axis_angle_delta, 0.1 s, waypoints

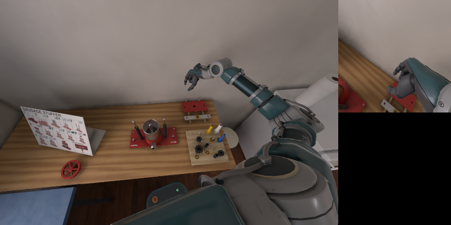R 581 -304 338, 1 37 -93, 100 -1 1, 22, tips 15 21 124, 15 72 126, 6 44 74, -10 41 66, -22 39 60. Base. Camera 121 -31 839, 53 -18 -83, -33 -94 0

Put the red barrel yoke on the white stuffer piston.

position: -0.1 0.1 0.1; rotation: -0.50 -0.80 -0.34 0.2; gripper: 2.1; thumb: 0.0 0.0 0.0; index: -0.1 0.0 0.0; middle: 0.0 0.0 0.0; ring: 0.0 0.0 -0.1; little: 0.0 0.0 0.0
base: 1.8 -5.1 3.0
